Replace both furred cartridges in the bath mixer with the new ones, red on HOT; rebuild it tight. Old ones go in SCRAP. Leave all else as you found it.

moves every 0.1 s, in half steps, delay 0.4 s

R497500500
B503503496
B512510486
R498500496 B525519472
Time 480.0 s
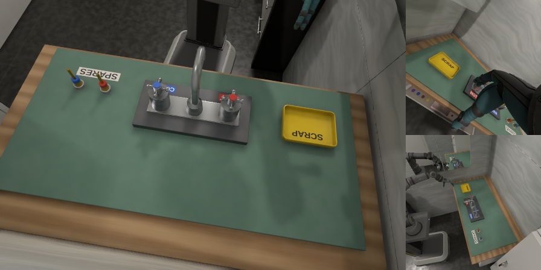C567 R568596372500600500473500404081t513490603i518589604m503590605e555553475

B537527459
B545532450
B548535446
B547535446
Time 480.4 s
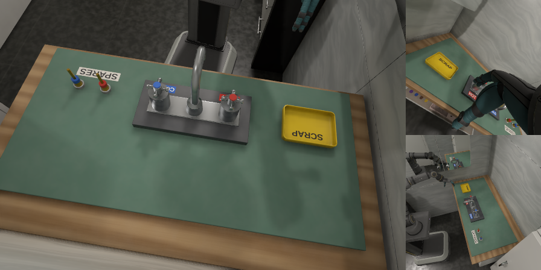C567 R564595362500600500468500405081t513490603i518589604m503590605e556553467

B543532451
B536526459
B525518472
B512509486
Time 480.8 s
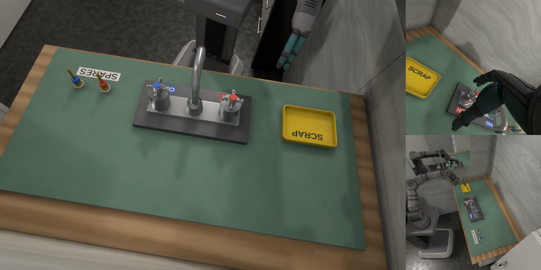C567 R552596335500600500455500411081t513490603i518589604m503590605e558553438

hold
hold
hold
hold
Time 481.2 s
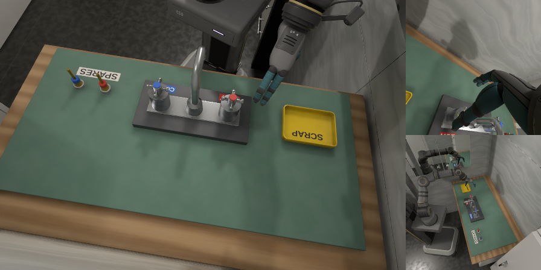C567 R541596319500600500447500415081t513490603i518589604m503590605e557552421

hold
hold
hold
Rm500497500
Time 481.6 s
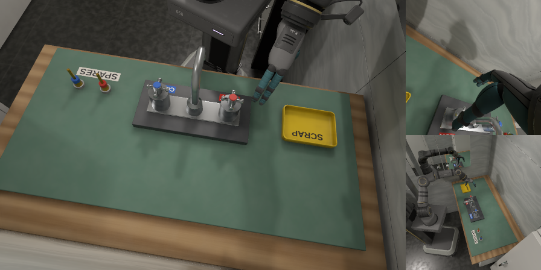C567 R542596319500600500447500415081t513490603i518589604m503590605e557553422

Ri498500500m500480498
Ri496500500m501457483
Ri496500500m502453463
Ri497500500m501471463
Rm501489477
hold
Rm500499495
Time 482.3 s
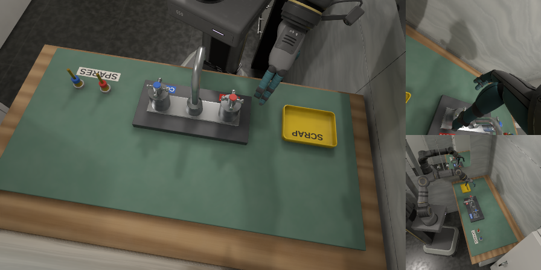C567 R542596319500600500448500415070t513490603i515589604m504556596e557553422

R497500500t500501500i500499500
R486512504500508500500t500507501i500494501
R471530510500520500500t500512501i500488501
R449556518500536500500t500515501i500485501
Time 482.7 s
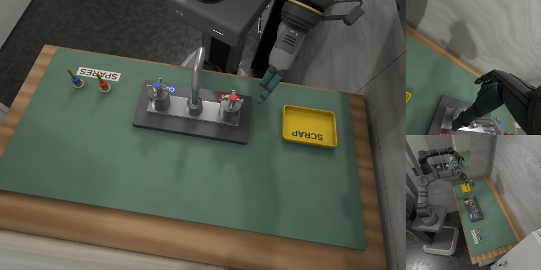C567 R542596319500600500447500415060t513490603i513589604m505536566e557553422

R431576524500550500500t500513500i500487500
R431578524500550500500t500512500i500488500
R440566520500544500500t500510500i500490500
R460542514500528500500t500501500i500499500
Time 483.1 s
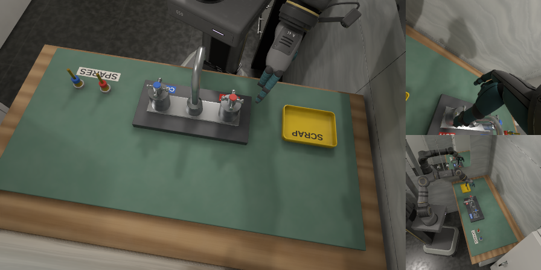C567 R539598320500600500442500418047t513498604i513579605m505537562e559554422

Rt500502500i500497500
R490508502500506500500t501520496i502479495m500500498
Rt500502500i500499500m500500501
Rm500500501
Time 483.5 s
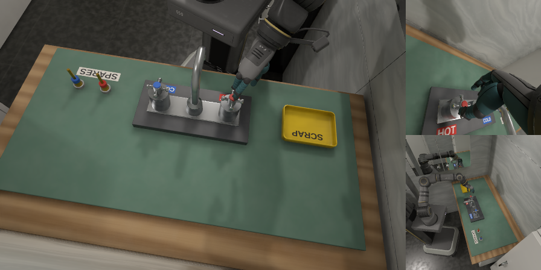C567 R529610324500600500423500436026t513512605i513565605m505537562e563560420

hold
hold
hold
R497498500
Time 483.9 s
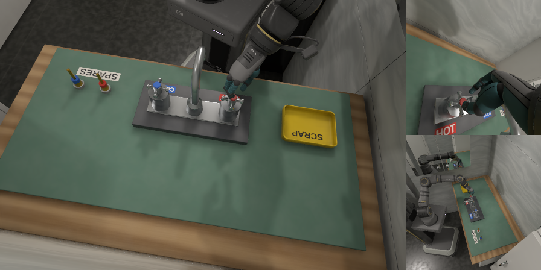C567 R528612324500600500420500440014t513520604i514557604m505536562e563561419

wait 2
R495500506500502500500
R494506508500504500500
R495520509500506500500
R496532505
R497542503
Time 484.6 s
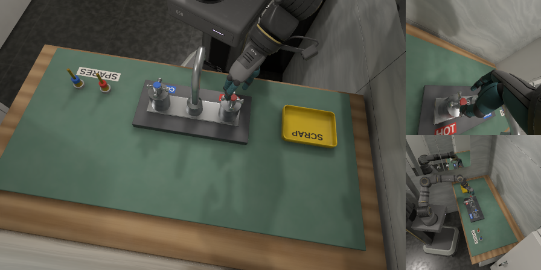C567 R528612324500600500420500440024t513514605i513564605m505537563e563561419

R497542500
R497536500
R497526500
hold
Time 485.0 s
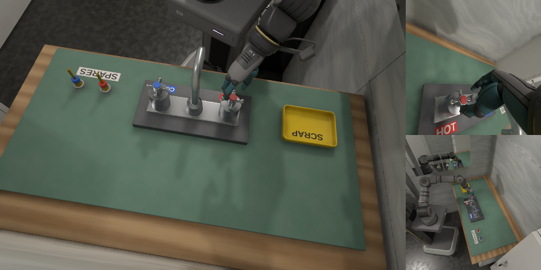C567 R527615326500600500419500442024t513514605i513564605m505537563e564562419

R497506500
hold
hold
hold
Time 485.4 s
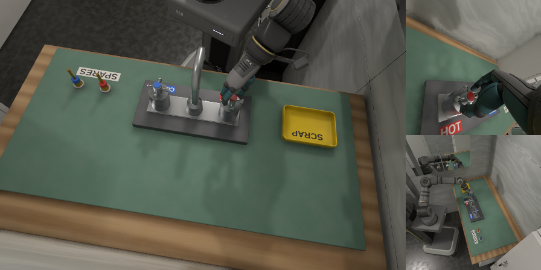C567 R527621326500600500419500442024t513514605i513564605m505537563e565564419

R498500499500498500500t500506500i500495500
R500502500
Rt500506500i500495500
Rt500505500i500495500
Rt500504500i500495500
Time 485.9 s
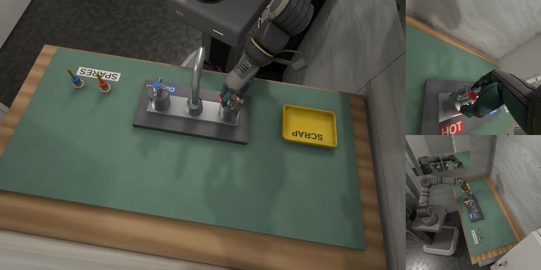C567 R527622326500600500419500442023t513515605i513564605m505537563e565564419

Rt500504500i500495500
Rt500504500i500495500
Rt500504500i499500500
Rt500505500
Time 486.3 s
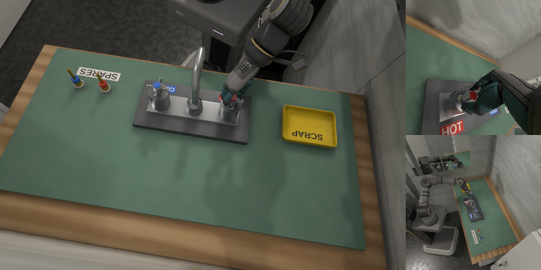C567 R527622326500600500419500441013t513521605i513558605m505537563e565564419

Rt500504498i500494498m500500499
Rt501508497i502487496m500500497
R498496499t501512496i503483495
R498484499m500500497
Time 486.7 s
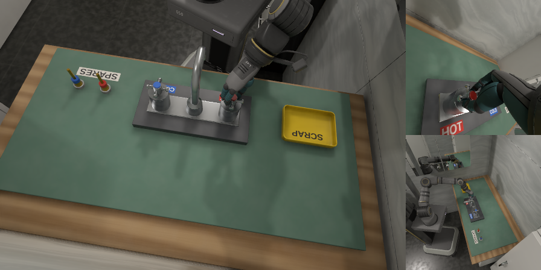C567 R527622326500600500419500441009t513525605i513556606m505537563e565564419

R498468499i502486496m500500497
R498456499t501513496
R497450497m500500497
R497454485500498500500
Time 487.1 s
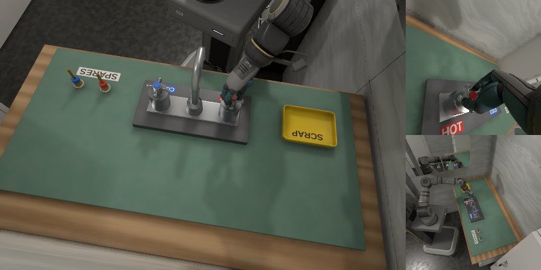C567 R527622326500600500419500441007t513525604i513554605m505537560e565564419

R495462468500494500500
R493490442500488500500m500500498
R492522421500482500500
R492560406498480499500
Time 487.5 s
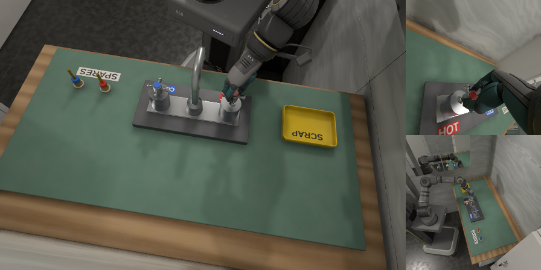C567 R527615325500600500419500441007t513525604i513554605m505537557e564562419

R490588402498478499500t502513496m500501498
R490610404498478499500
R491618410498480499500
R493610427500484497500
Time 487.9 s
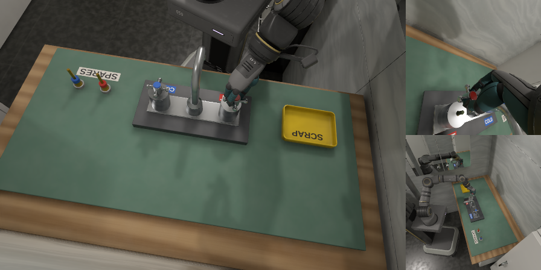C567 R527614316499600500423500436007t513525604i513554605m505537554e559564410

R493596445500488497500
R495572468
R497552485
R499530494
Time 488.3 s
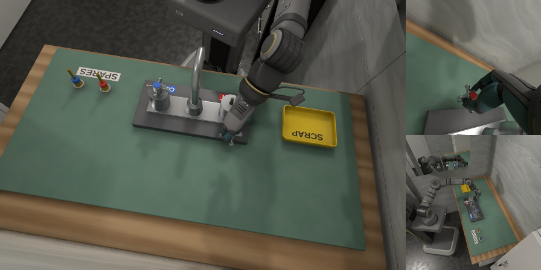C567 R525631300499600500431500427008t513525604i513554605m505538553e553575397

R498514499
hold
hold
R499500502500498500500t501510497i501490497
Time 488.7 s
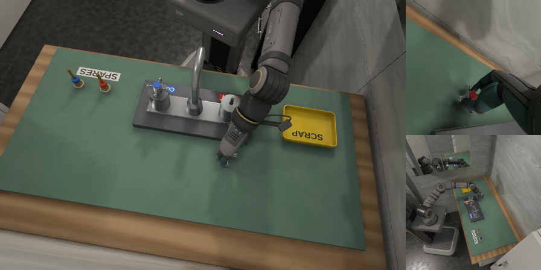C567 R525643295500600501434501425008t513525604i513554605m505538553e550581392

Rt500503499i500497499
Rt500499500i500501500
Rt500499500i500501500
Rt500498500i500502500
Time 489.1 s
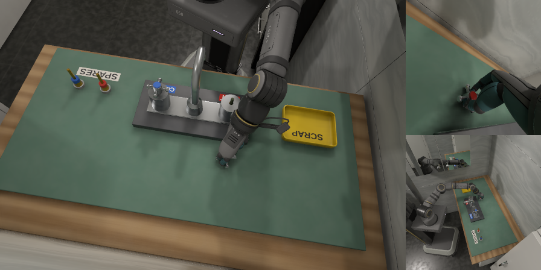C567 R525644295500600500434500425008t513525604i513554605m505538553e550582392

R498496499t500498500i500502500
R497474500t500494500i500506500m500500501
R498448506t500489500i500510500m500499505
R500418526500492500500t500485500i500515500m500498506
R502398551500484500500t500483500i500516500m500499506
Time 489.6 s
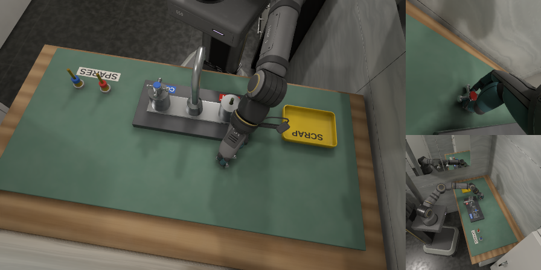C567 R525645295500600500435500424012t513523604i513556605m505538553e551581392

R504388581500472500500m500500505
R505392605500464500500
R506408619500458500500
R507428622502458501500m500500501
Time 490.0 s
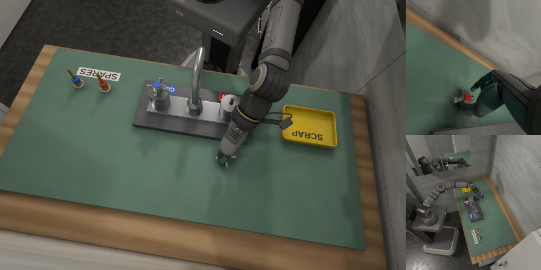C567 R525636296500600500437500423029t513511605i513569606m505536558e552574396

R505454605503464500500
R504474581503472500500
R502488548503482500500
hold
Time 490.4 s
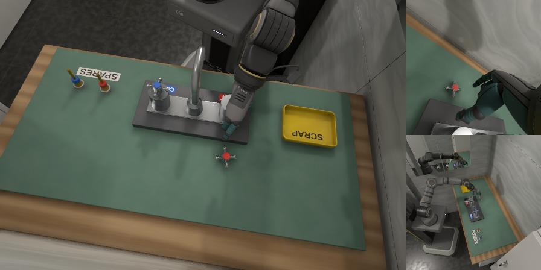C567 R526619312500600499453499412043t513501604i513577605m505537562e553552415

hold
hold
hold
hold
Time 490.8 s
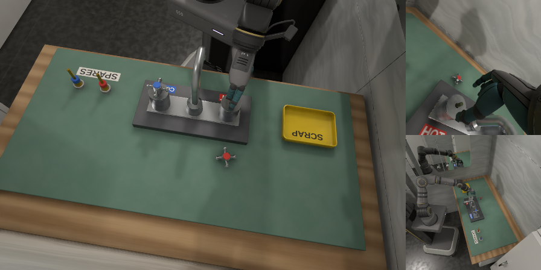C567 R527614325500600500467500406043t513501604i513577605m505536562e548544424

Rt500499500i501502500m500500504
Rt500495500i503506500m499504519
Rt500492500i505509500m499524537
Rt500491499i506509499m500544537
Rt500494499m501547523
Rm501530506
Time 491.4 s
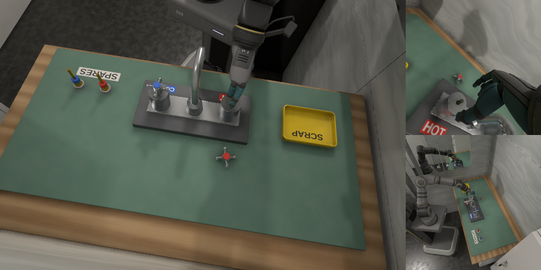C567 R527614325500600500468500405045t513500604i513578605m505536565e548544424

Ri501501500m501515500
Rt500499500
R497502500t500502501i500497501m500497500
R496516502t500508501i500492501m500490500
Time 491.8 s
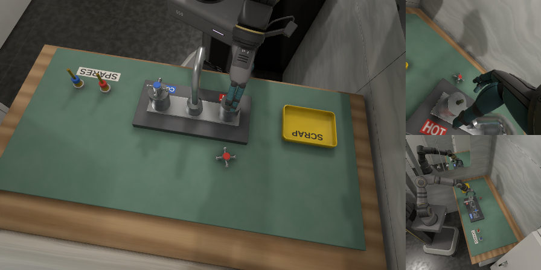C567 R527614325500600500468500405081t513491604i520589604m505580606e548544424

R496534502t500507501i500494501m500501499
R496556502t500506502m500499500
R497568500t500501500i500505499m500498500
R497568500t500503500i500504498m500495500
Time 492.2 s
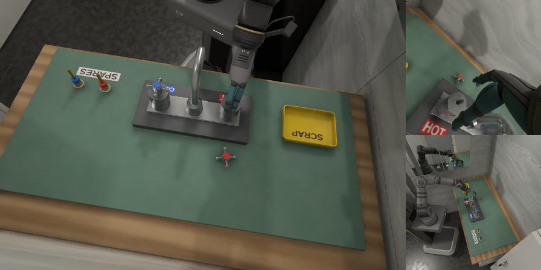C567 R527614325500600500468500405081t513491604i520586605m505586606e548544424

R497558500t500502499i500503498m500496500
R499542502t500502500i500501499m500497500
R499528502t500501500i500502499
R497516500i501503498
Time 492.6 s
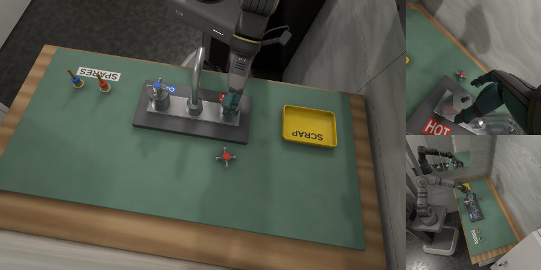C567 R527623326500600501468500405071t513498605i520581607m505582605e549546421

Ri501507498
Rt500506501i500505499m500497500
Rt500501500i500503499m500499500
Ri500501499
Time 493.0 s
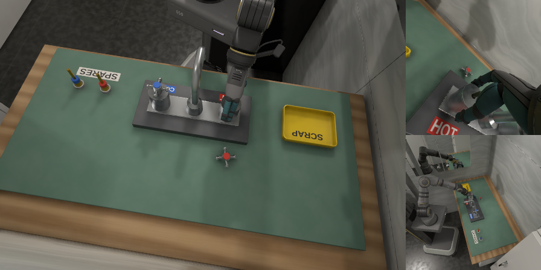C567 R527630326500600500468500405066t513500605i519579607m505579605e549547419

hold
Ri500498499
Rt500505500i500493500m500495500
Rt500510500i500490500m500489500
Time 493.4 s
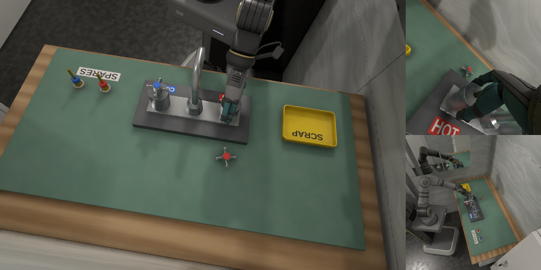C567 R527631326500600500468500405064t513503605i520582606m505577605e549547418

Rt500510500i500489500m500488500
Rt500509500i500490500m500489500
Rt500496500i500490500m500501500
Rt500501500i500502500m500498499
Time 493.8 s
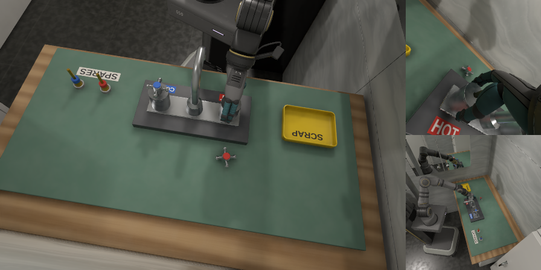C567 R527631326500600500468500405056t513506605i520576606m505572606e549547418

Rt500508499i500501499m500496498
Rt500515498i500499499m500493498
R499490502i500496500
R499474502t500514499i499493500m500490499
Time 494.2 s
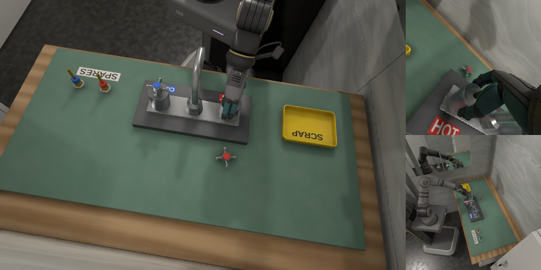C567 R527631325500600500468500405049t513506605i520567606m505569606e549547418

R497450500m500489498
R497428500
R497410500m500490498
R497402500
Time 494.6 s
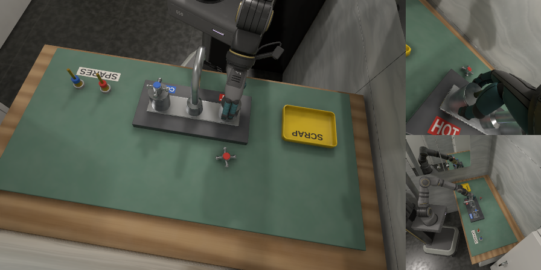C567 R527630326500600500468500405047t513510604i520569605m505569605e549547419

R502408494
R510426485500498500500
R521452468500496500500
R532482451500492500500
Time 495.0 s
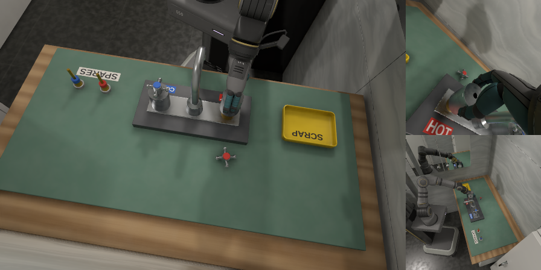C567 R527619326500600500468500405046t513509605i520567606m505568605e548544424

R543518434500488500500
R556556419500486500500
R564588405498484499500
R571610398498482499500
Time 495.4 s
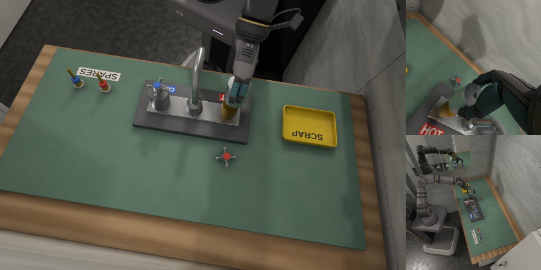C567 R529608323500600500469500405046t513508605i520567606m505568605e548545423

R564616405498484499500
R553612422498486499500
R536592447
R520568470498494499500
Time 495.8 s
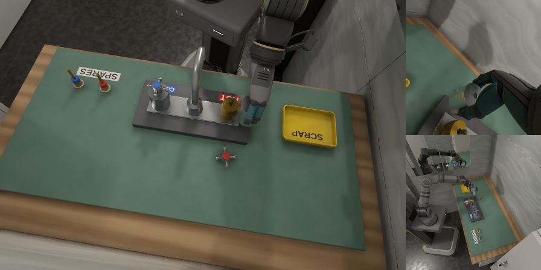C567 R539616309499600501477500403046t513508605i520567606m505568605e551555409

R509542486
R504522495
R501508498
hold
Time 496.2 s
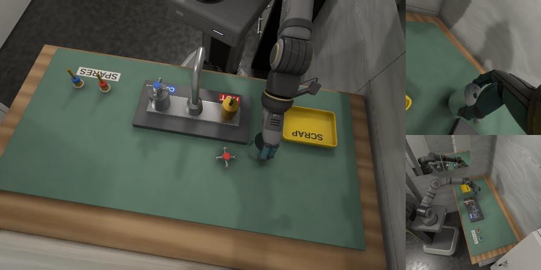C567 R547633297499600501484500401046t513508605i520567606m505568605e551568399

hold
Rt500512499i500496500m500493499
Rt500504500i500499500m500498500
Rt500499500i500501500m500501500
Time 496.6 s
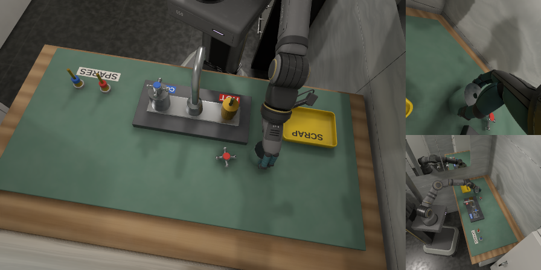C567 R548637296500600500485500401046t513508605i520567606m505568605e551570398

R497496500t500499500i500501500m500501500
R497472500t500498500i500502500m500502500
R495444503501508498500t500498500i500503500m500502500
R487424516505536497500t500494500i500507500m500507500
R478422531509570495500t500494500i500508500m500508500
R467436543513600493500t500496500
R462450549515618491500
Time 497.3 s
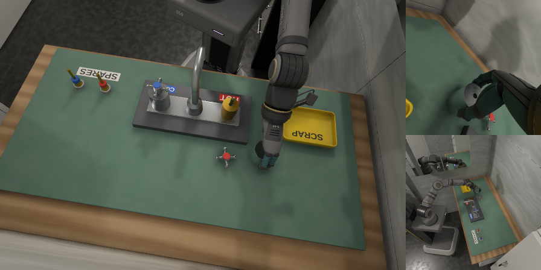C567 R548636296500600500485500401051t513506605i520569606m505570606e551568398

R457462553513628490500
R455470556513632487500
R453472557510632485500
R454474560508632484500
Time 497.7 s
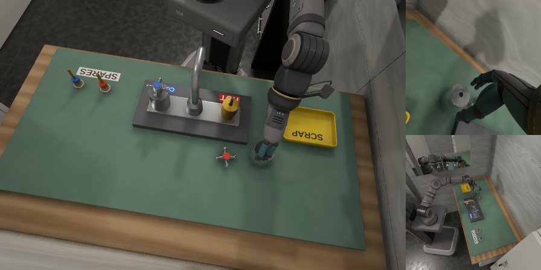C567 R545624301504600505449506414064t513501605i520577606m505578606e555571401

R455476561504632483500
R455478561501632483500e465488482
R455480561497632482500
R458486561494630482500
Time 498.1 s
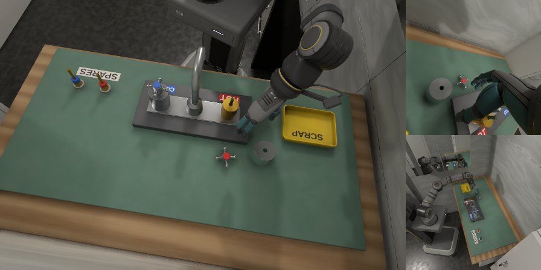C567 R538619309516599504406516470065t513500605i520578606m505578606e552574396

R463504558493622484500
R470526550493606487500
R479554535494574492500
R486572520498542496500
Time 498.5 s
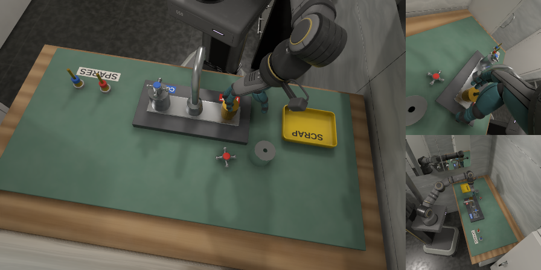C567 R531615320523596485417528548065t513500605i520578606m505578606e548572394

R492574509
R495564503500506500500
R499548502
R499534502
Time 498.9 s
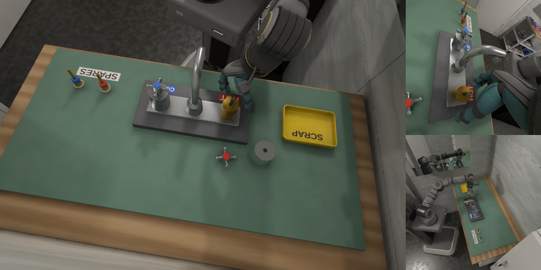C567 R527620325518594471449534579065t513500605i520578606m505578606e550571396

hold
R497508500
hold
hold
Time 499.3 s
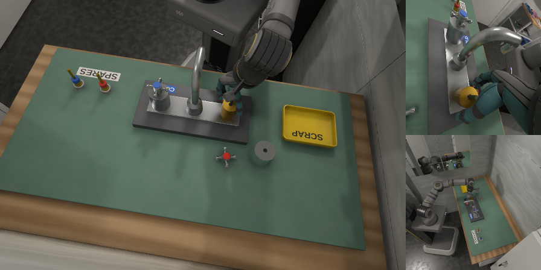C567 R527630326517594470453534581065t513500605i520578606m505578606e552574396

R498500499500498500500t500501500i500499500m500498500
Rt500507500i500494500m500492500
Rt500510500i500490500m500488500
Rt500510500i500490500m500488500
R497500500500498500500t500510500i500490500m500488500
